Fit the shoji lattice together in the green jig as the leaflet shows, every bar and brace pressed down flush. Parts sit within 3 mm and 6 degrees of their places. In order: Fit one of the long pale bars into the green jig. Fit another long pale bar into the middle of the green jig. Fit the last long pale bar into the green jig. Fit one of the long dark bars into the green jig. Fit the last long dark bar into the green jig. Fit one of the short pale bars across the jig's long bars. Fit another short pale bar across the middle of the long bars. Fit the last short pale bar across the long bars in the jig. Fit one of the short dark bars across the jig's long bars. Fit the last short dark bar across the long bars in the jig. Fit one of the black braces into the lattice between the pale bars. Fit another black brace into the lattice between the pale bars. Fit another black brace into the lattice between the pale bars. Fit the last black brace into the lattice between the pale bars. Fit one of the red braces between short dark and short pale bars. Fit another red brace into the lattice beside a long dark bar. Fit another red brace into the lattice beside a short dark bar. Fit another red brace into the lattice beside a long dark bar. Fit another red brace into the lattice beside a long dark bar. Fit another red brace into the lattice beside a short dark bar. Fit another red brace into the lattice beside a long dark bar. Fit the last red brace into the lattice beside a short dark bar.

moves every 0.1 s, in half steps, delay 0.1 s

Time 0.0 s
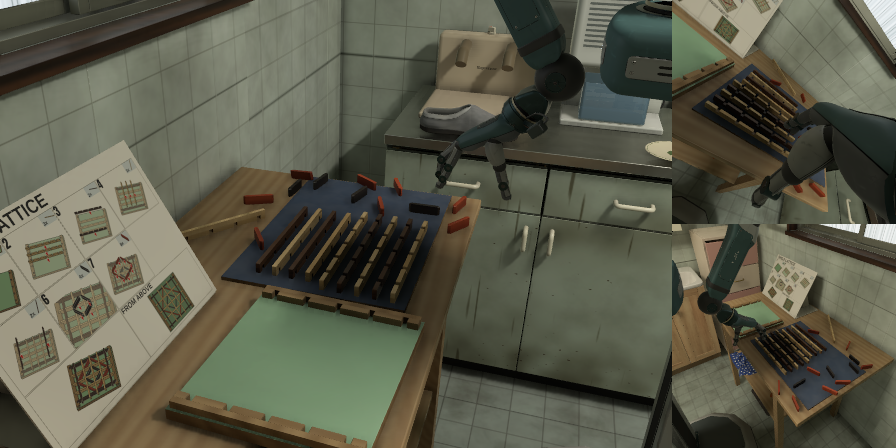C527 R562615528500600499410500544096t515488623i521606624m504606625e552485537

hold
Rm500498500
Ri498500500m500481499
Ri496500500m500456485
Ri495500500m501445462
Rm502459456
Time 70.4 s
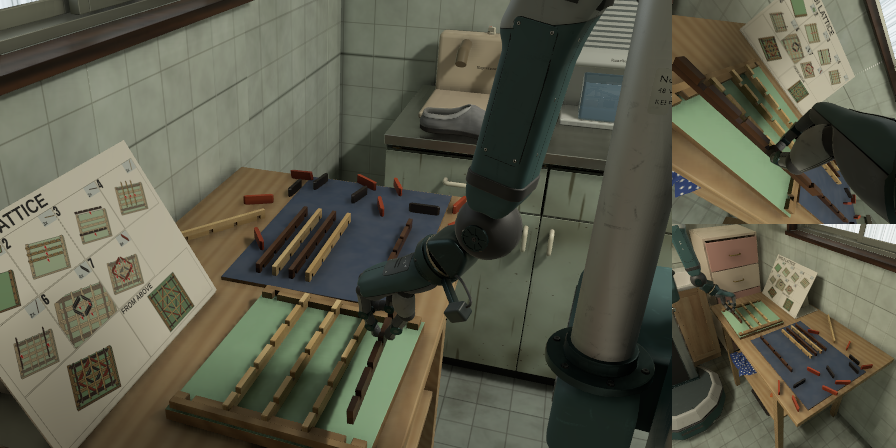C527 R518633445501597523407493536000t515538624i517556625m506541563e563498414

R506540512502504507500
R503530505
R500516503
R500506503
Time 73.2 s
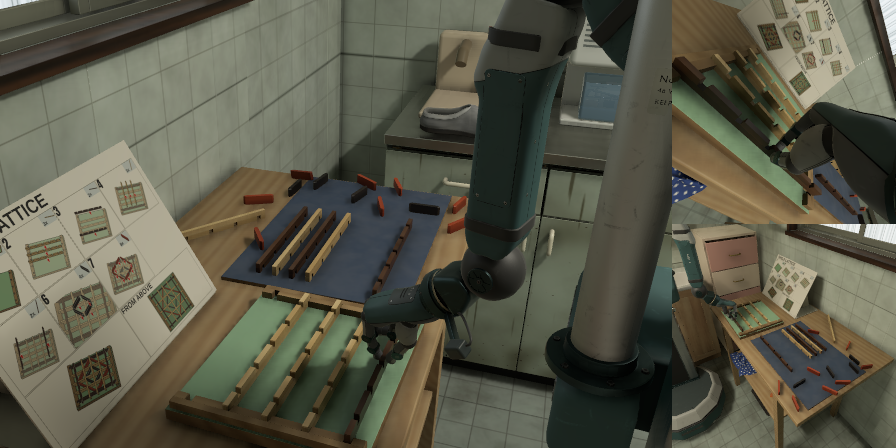C527 R519645447497597524409487539000t515538624i517556625m506541563e555509422

R500506500
R501506498
R501506498
R500506500
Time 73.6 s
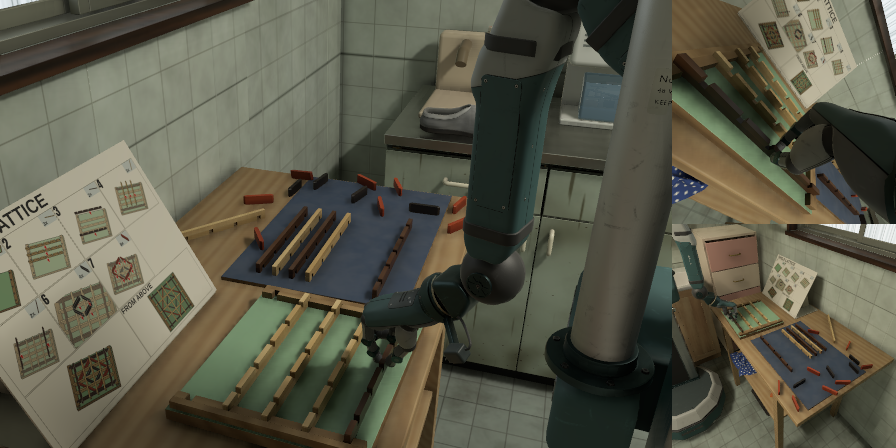C527 R519646447497597524409487539000t515538624i517556625m506541563e555510422

R500506500
R500504500
hold
hold
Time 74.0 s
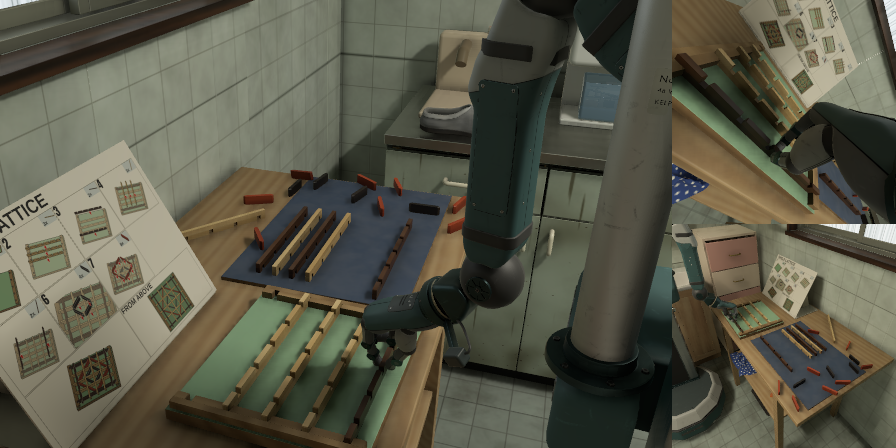C527 R519647448497597524409487539000t515538624i517556626m506541563e554511423

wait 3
Rt501504499i501495499
Rt499500500i500499500
Rt500498500i500502500
Rt500496500i499504500
hold
Ri499503500m500500501
Rt500498500m500500502
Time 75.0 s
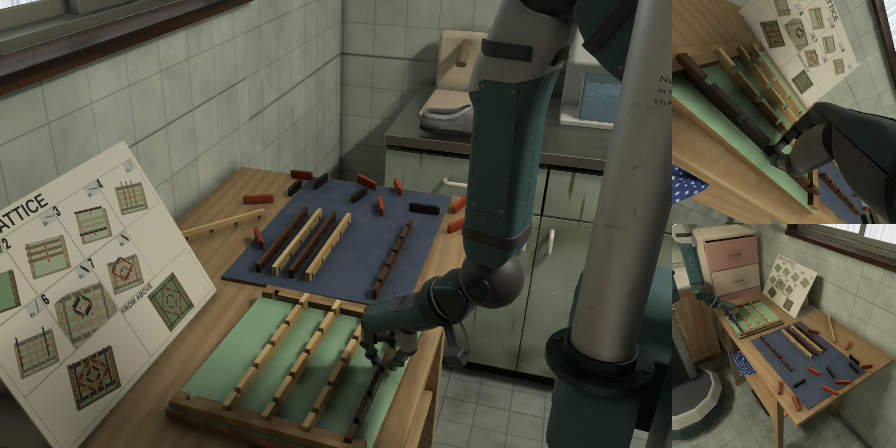C527 R519647448497597524409487539001t515534624i516560626m506541563e554511423

Ri499502499m500501506
Rm500503507
Rt500499500m500502507
hold
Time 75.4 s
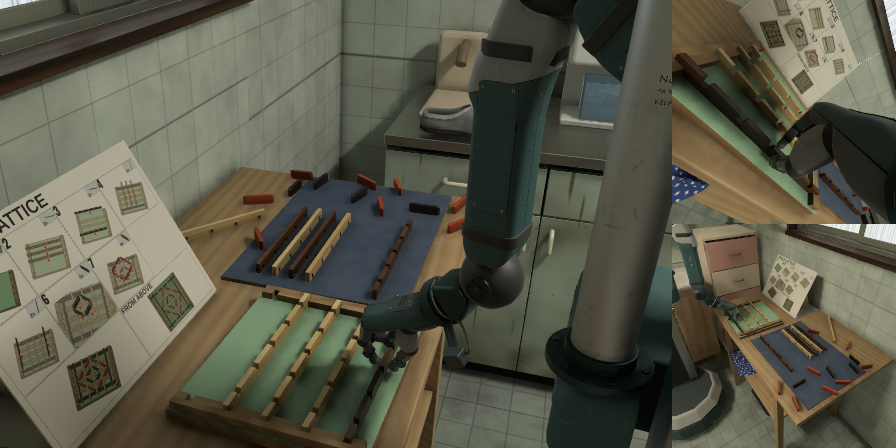C527 R519647448497597524409487539005t515532624i516563625m506543570e554511423

Rm500500503
R500494500m500500502
R501486498m500500502
R500472500
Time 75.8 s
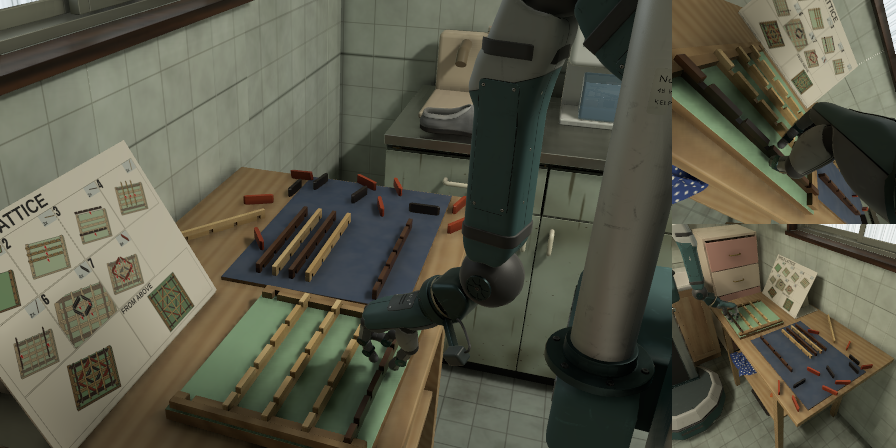C527 R519647448497597524409487539006t515532624i515563625m506543573e554511422

R497458500
R481456511496502499500
R453468527491504495500
R444482532489504494500
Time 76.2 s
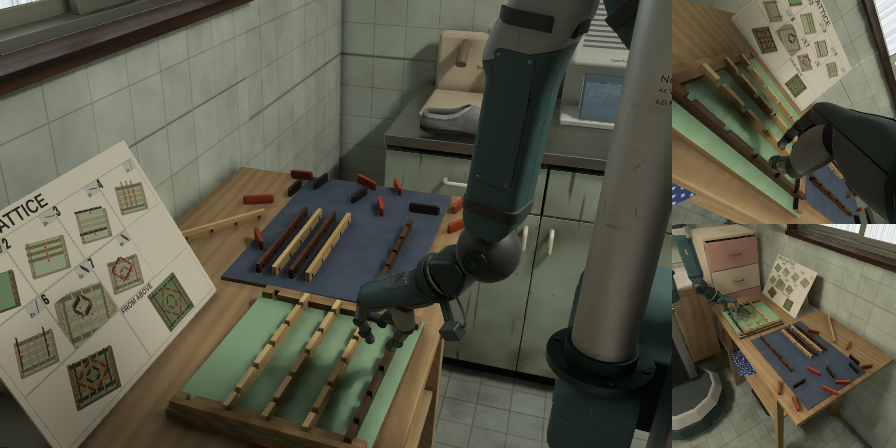C527 R516639449498597522409489541006t515532624i515563625m506543574e559504419

R455492525492504497500
R473496515496504499500
R489498504
R497500500500500500500
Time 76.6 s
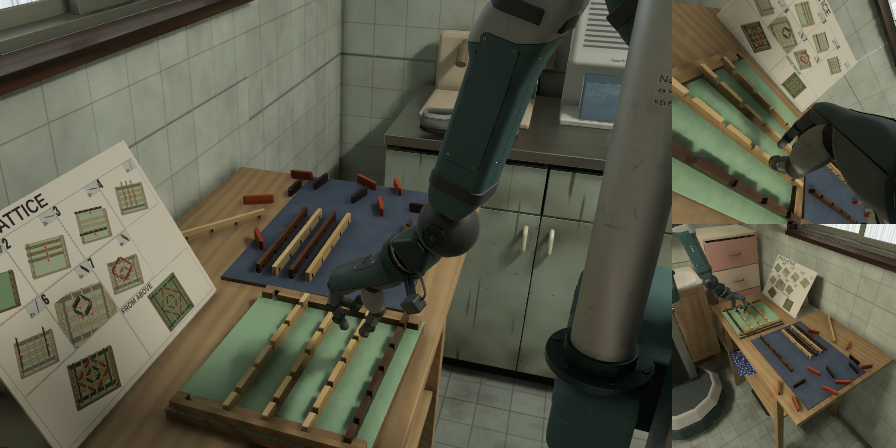C527 R508637454501599517410493543006t515532624i515563625m506543574e559503418

hold
hold
B502500500
B508500501
B518500503
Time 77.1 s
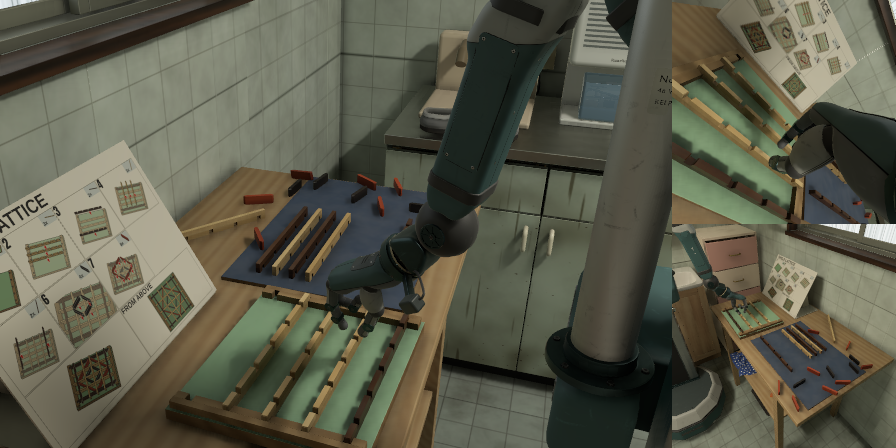C527 R508637454501599517410493543006t515532624i515563625m506543574e559504419

B528500506
B537500508
B545500509
B552501510
